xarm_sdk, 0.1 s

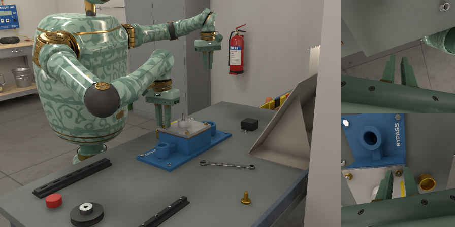R 380 -106 100, 0 0 -100, -97 22 0, 22. L 419 361 212, 0 0 -100, -80 -59 0, 13. Base. Camera 799 -1126 491, -34 89 -31, 94 35 -4
right.set_servo_cartesian([380.4, -106.2, 100.2, 180.0, -0.1, -102.9])
right.set_gripper_position(170)
left.set_servo_cartesian([418.5, 361.2, 212.2, 179.8, 0.0, -53.6])
left.set_gripper_position(99)
base.move(0.0, 0.0, 0.0)

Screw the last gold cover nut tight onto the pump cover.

right.set_servo_cartesian([380.3, -106.9, 100.8, 179.9, -0.2, -96.1])
